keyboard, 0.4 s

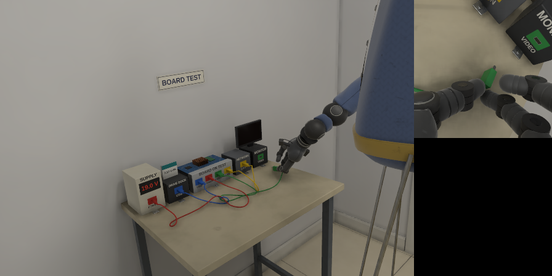R 271 543 1266, -40 75 53, 27 -45 85, 4, tips 0 -9 175, 15 27 160, -15 8 178. Base. Camera 585, -3 29 96, 100 10 0

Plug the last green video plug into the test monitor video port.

> a3 r20 w19 k16 e2 j15 x4 middle 1 -4 -1
